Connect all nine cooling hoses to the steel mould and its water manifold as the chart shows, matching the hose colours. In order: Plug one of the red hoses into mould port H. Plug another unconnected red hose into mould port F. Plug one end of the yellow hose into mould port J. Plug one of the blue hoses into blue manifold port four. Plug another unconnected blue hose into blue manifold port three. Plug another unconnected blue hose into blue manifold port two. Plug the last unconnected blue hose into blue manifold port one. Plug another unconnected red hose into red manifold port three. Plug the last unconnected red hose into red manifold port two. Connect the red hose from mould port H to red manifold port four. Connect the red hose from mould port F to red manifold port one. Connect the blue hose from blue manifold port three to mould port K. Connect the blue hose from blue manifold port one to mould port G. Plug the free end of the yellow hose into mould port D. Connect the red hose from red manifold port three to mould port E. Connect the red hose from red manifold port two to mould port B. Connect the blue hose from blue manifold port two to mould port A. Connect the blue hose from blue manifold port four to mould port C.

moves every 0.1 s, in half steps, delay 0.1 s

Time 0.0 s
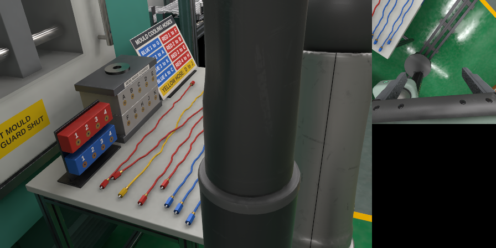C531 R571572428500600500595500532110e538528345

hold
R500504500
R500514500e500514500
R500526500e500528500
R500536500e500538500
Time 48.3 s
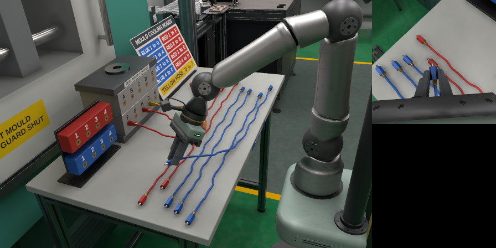C531 R476648444454587481463500593016e587562459

R447500549500536500500
R446500552500538500500
R446500552501538502500
R446500552501538502500
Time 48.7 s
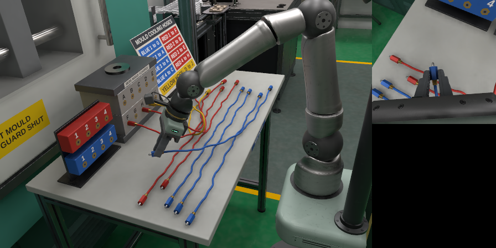C531 R464648455451587495490501599016e577563472

R448500551500536500500
R448500551500536500500
R446500552501538502500e446518522
R447502549501538502500
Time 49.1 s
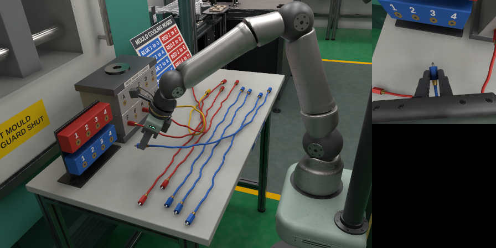C531 R452649467451587508518500598016e566566479

R448506544500534500500
R449510536500528500500
R454516529500516500500
R463516520
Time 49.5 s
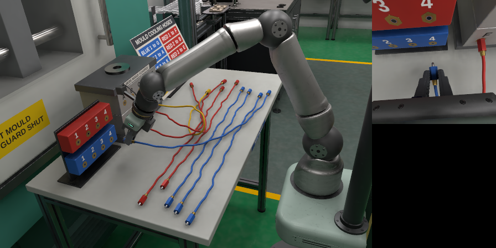C531 R440650476454587520540500592016e553571482

R480508509501502502500
R495502503
hold
R500500500
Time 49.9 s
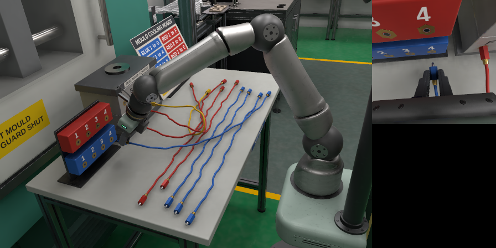C531 R437652478454586521542500591016e548574484

R497500499
R488500504
R478500510
R478500510
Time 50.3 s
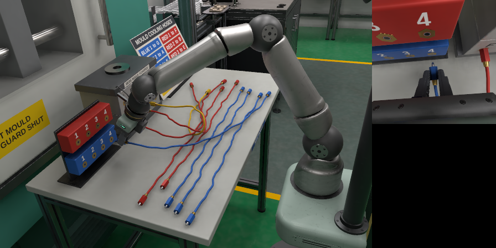C531 R435652479454587521542500591016e547574484

R482500509
R484498509
R486500508
R485500506
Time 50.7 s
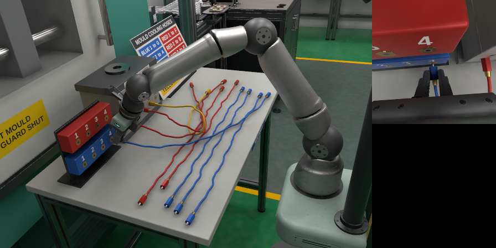C531 R431652480454587521542500591016e544577485

R481502508
R481502510
R479500511
R482500509
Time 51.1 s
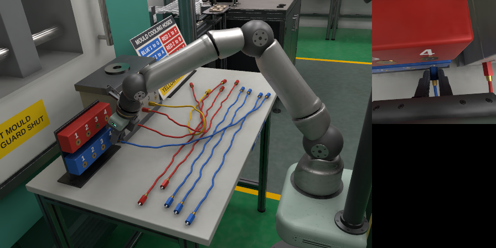C531 R429652481456587520541500591016e541578486

hold
hold
R491502505
R495502503
R499500503
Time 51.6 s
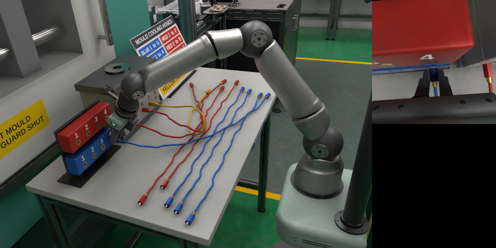C531 R429652481456587520542500591016e541579486

R501500502
R503500501
hold
hold
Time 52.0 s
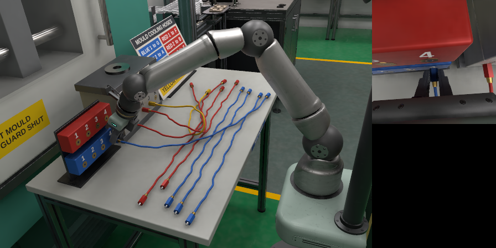C531 R429652481454587520541500591016e542578486

R503500501502500499515
R503500501502500499513
R502500499500500500500
hold
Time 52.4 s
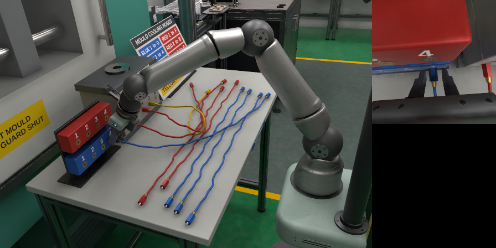C531 R429652481454586521541500591029e542578486

R505488497500498500500
R516468491500496500500
R530456479500486500500
R542460464500474500500e550474505
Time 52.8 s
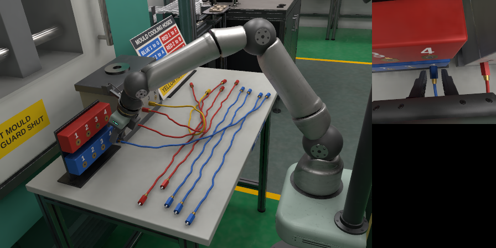C531 R431649481454586520540500592029e544576485

R549474451500466500500
R550488441500464500500
R549498435499462498500
R549502435499462498500
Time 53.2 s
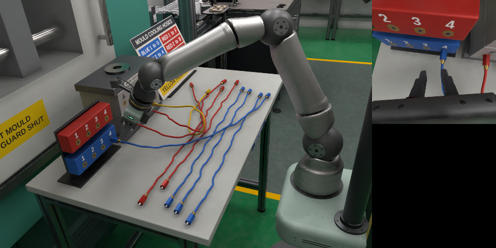C531 R441643470450586509517500598029e556571485

R550502437500464500500
R551502434500464500500
R551502434499462498500
R551502434499462498500
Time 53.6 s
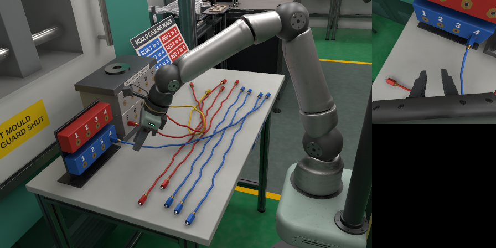C531 R452643456450586495489499599029e565567483

R551502434499464498500e527494504
R551502434500464500500e523498508
R550502437500462500500e520498512
R552502436499462498500
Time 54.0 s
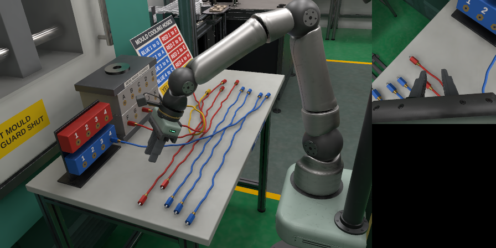C531 R463643441453586481461499592029e571565482

R552504436499464498500
R551506434497464499500
R551510434500462500500
R548514438500462500500
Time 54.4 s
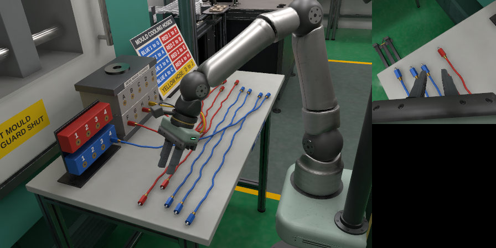C531 R473644428460587470440500580029e573566486

R551520439499464498500
R548524442499464498500
R541524449500470500500
R528518464500478500500
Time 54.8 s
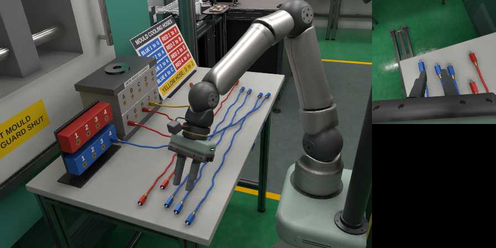C531 R485648415470587460420500560029e568568491

R518512479500486500500
R507506492499494498500
hold
hold
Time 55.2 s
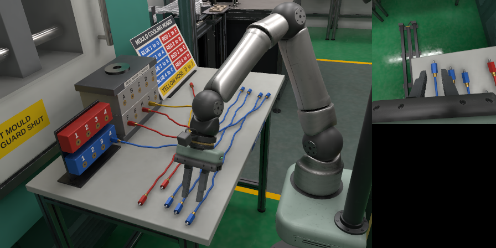C531 R490651407477587456412500547029e565569493

hold
R495516491
R493534483
R493546483
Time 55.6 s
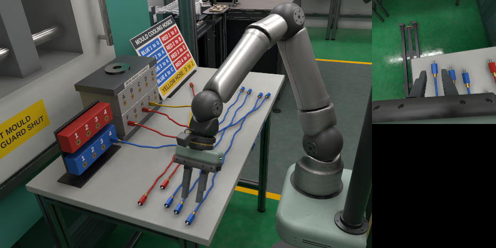C531 R490652407477587456412500547029e563570492

R494546489
R497542495
R500532500
R500518500
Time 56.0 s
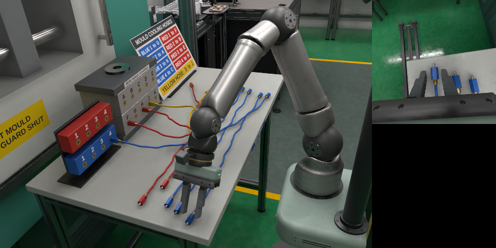C531 R488662404477587456412500547029e557571489

R500508500
hold
hold
R500500500500500500471
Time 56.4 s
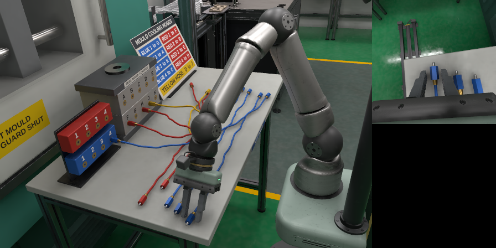C531 R489665404477587456412500547029e556571489

hold
hold
hold
R498496501500502500500
R496478505500504500500
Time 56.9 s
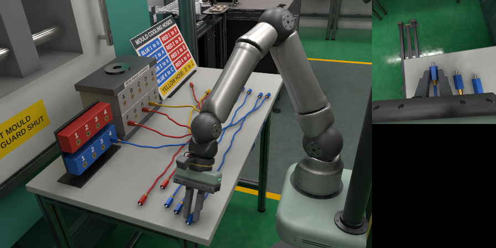C531 R489665404477587456412500547016e556571489

R493458508500510500500
R487444514500520500500
R484438517500530500500
R477440526500534500500
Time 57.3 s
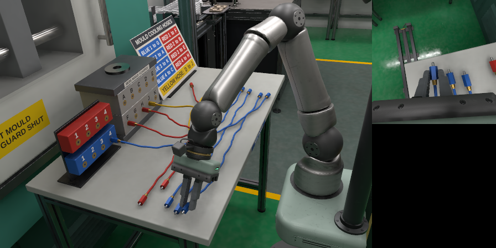C531 R487657406473587458416500554016e563569487

R471448534500534500500
R460462544500534500500
R457476550500536500500
R452490555501536502500
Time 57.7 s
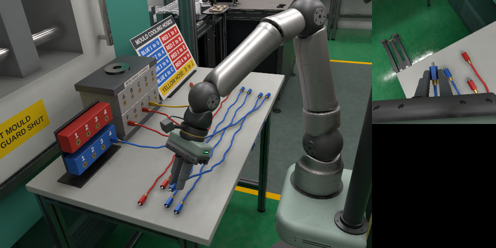C531 R479645415462587468436501577016e574564480

R453498557501534502500
R452500558500536500500
R452502558500536500500
R453502557500536500500
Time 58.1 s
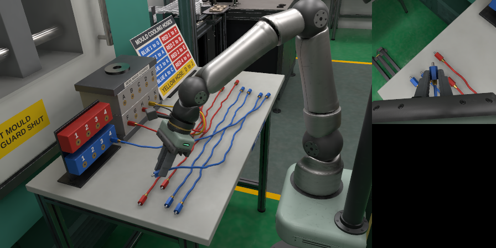C531 R470644426455587478456501590016e574564475

R454502559500536500500
R453502557503536501500
R453502557503534501500
R453502557500534500500
